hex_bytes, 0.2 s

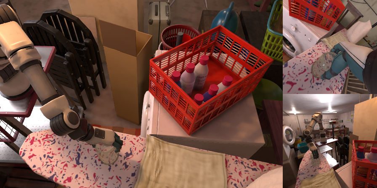R -147 822 365, -4 100 -3, 100 5 7, 76, tips 16 -1 125, 22 91 125, 4 89 125, -12 86 121. Camera 930, -1 80 60, 100 1 0

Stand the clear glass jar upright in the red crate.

80A7FE7BC8008008005CA8008008008057F17F77FE7E97F4800800800
